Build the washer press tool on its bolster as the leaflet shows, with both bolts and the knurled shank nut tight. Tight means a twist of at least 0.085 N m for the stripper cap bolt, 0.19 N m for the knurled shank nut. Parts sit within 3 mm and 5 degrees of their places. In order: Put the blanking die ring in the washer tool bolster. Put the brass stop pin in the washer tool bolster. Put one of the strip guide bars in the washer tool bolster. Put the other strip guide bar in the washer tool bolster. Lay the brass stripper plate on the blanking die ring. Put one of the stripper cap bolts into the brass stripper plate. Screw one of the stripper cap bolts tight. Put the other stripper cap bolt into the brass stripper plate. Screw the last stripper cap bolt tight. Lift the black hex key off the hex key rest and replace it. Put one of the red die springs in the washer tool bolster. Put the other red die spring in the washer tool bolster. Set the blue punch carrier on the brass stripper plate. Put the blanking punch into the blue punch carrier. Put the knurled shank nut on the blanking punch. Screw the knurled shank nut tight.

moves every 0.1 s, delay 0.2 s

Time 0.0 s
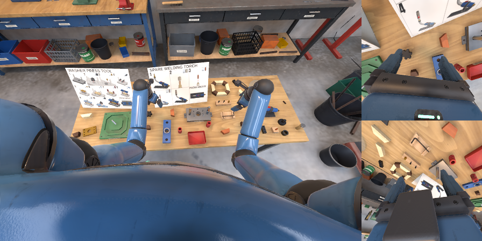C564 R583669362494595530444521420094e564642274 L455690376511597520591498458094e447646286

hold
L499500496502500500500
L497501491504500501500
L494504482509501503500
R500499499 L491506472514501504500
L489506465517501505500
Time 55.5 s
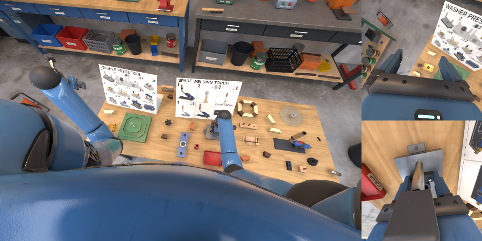C564 R559722337500600500516500599058e554648259 L369625358461577550592532523094e423641288

R500500500500500500507
hold
hold
hold
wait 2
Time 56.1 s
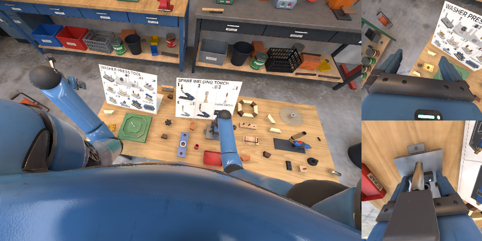C564 R559722337500600500516500599072e554648259 L369625358461577550592532523094e423641288

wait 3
R500499500500500500517
R500495500
R501488499
R502477499500501501500
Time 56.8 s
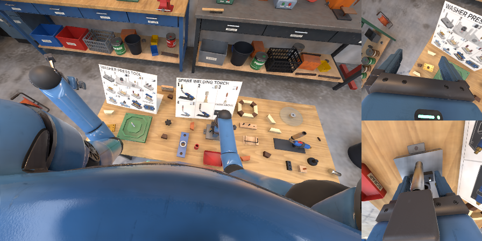C564 R559721337500600500516500599065e554648259 L369625358461577550592532523094e423641288

R504468498501503501500
R511467495505509500500
R520473492509516499500
R532484487513525500500
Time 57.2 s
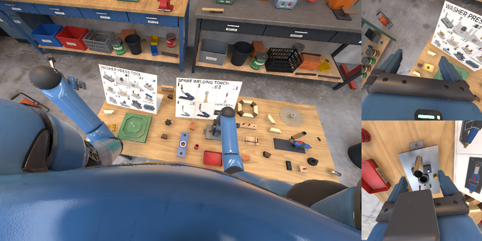C564 R560711336500600502520498598082e554648256 L369625358461577550592532523094e423641288

R543493483516533500500
R548499481516536500500
R550501479515537501500
R550502477511538503500
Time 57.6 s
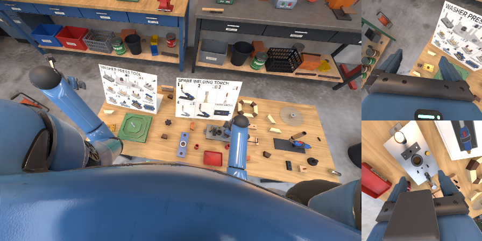C564 R578705329506597524563477574082e553650238 L369625358461577550592532523094e423641288

R551502477507538504500
R551502477505537504500
R550503476504537505500
R547503475503536505500
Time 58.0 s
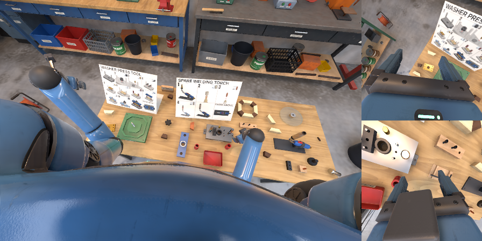C564 R598705320515594530591475532082e550650233 L369625358461577550592532523094e423641288

R546502477503534505500
R547502476504535505500
R549502475505537505500
R550502475506537505500
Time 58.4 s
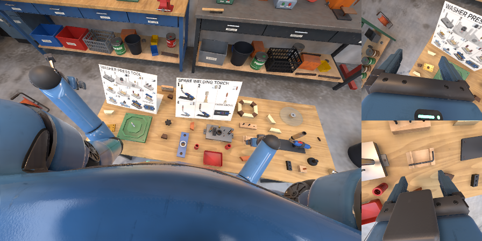C564 R618706310522594526596483478082e550650236 L369625358461577550592532523094e423641288

R550502475506537505500
R549502475505538505500
R549502474504538507500
R548503473502537510500
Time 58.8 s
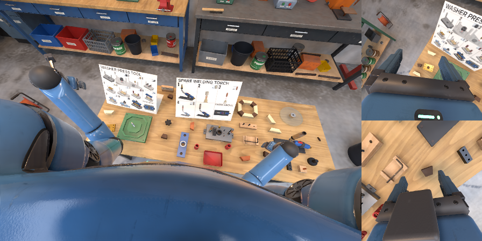C564 R642707297528594519565496424082e559650243 L369625358461577550592532523094e423641288

R546503474500537513500
R544504475498537516500
R540505476497534517500
R531509481497527514500
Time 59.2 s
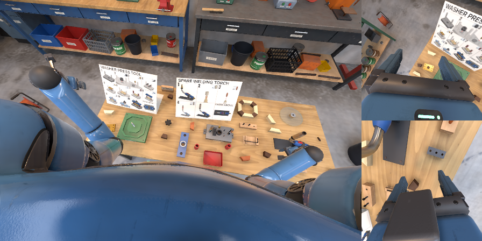C564 R660709287519598508519505402082e573647248 L369625358461577550592532523094e423641288

R522512486497520510500
R512511492498511505500
R504508497499504502500
R500505499
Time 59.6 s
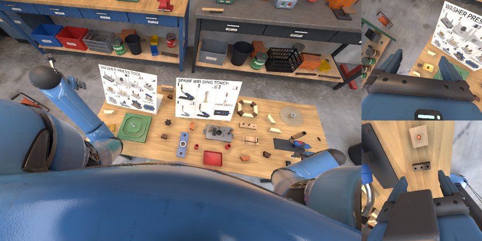C564 R673714279500600500480500402082e599636254 L368625358461577550592532523094e422641288

hold
hold
hold
R501504501500500500492
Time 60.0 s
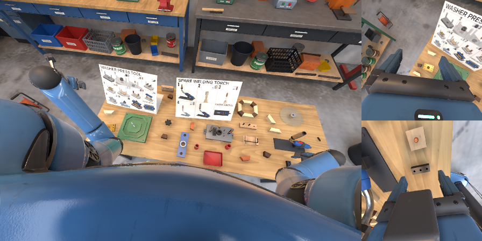C564 R673715279500600500479500402082e601635255 L369625358461577550592532523094e423641288

R501509501
R501514501500499500500
R502518501500498500500
R501520501
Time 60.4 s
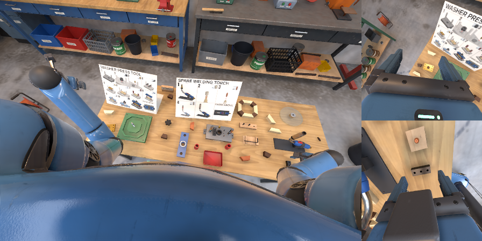C564 R674718279500600500479500402074e601635255 L369625358461577550592532523094e423641288

R501518501
R501513500
R500506500
R499502500
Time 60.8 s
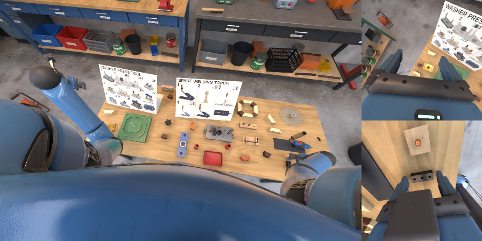C564 R674727279499600500481500402074e608629257 L369625358461577550592532523094e423641288

hold
hold
hold
hold
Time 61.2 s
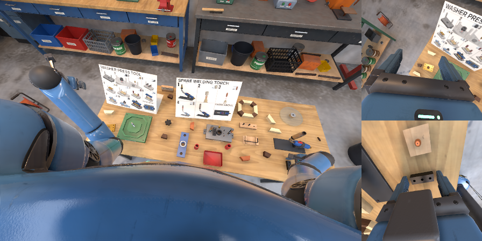C564 R674728280500600500481500402074e609629258 L369625358461577550592532523094e423641288

hold
R500500499
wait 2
R500500500
hold
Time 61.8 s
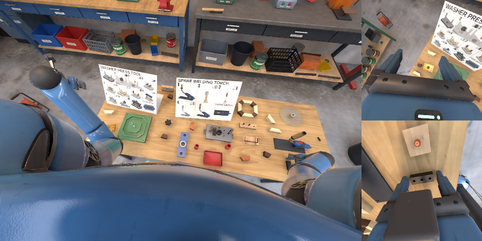C564 R674728279500600500481500402074e609629257 L369625358461577550592532523094e423641288

hold
R500500500500499500460
R500500500500499500460
R500499500500500500460
hold
R499500500500500500460
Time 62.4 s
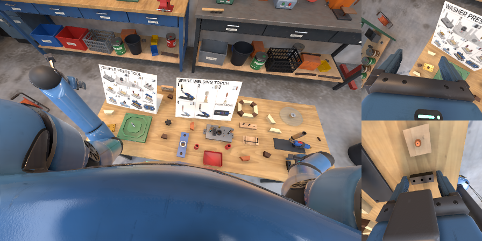C564 R674728279500600500482500402070e609628258 L369625358461577550592532523094e423641288

R500500500500500500490
R500500500500500500490
R500500500500500500490
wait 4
R500494500
R499487500500500499500
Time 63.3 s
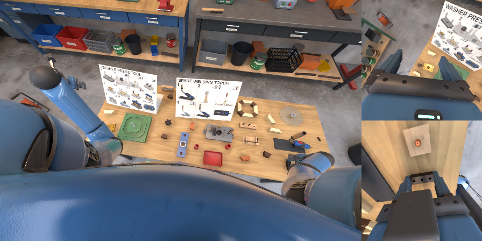C564 R674728279500600500482500402058e609629258 L369625358461577550592532523094e423641288

R497478502501500498500
R493470504502500497500
R488467508503500494500
R482469512504500491500
